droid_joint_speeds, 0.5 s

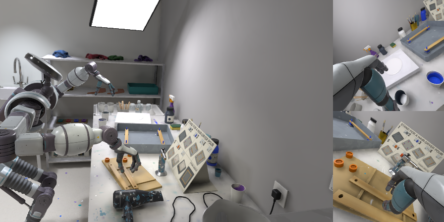R joints 109 96 -74 117 81 -51 15, 627 -524 858, 1 0 -100, 99 17 1, 31, tips 21 32 154, 30 84 154, 5 84 154. L joints 47 78 25 124 85 -92 21, 563 463 1047, 0 1 -100, -99 17 0, 119, tips 21 14 152, 30 -130 154, 6 -130 154. Torso joints 275. Base. Camera 422 -1787 1560, 29 92 -27, 96 -28 8

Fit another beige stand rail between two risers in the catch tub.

[-0.06, -0.01, -0.03, -0.01, -0.03, 0.06, -0.01, 0.73, 0.000, 0.000, 0.000, 0.000, 0.000, 0.000, 0.000, 0.000, 0.000, 0.00, 0.00, 0.01, 0.00, 0.00, 0.00, 0.00, 0.00, 0.000, 0.000, 0.000, 0.000, 0.000, 0.000, 0.000, 0.000, 0.000, 0.000, 0.000, 0.000, 0.000]
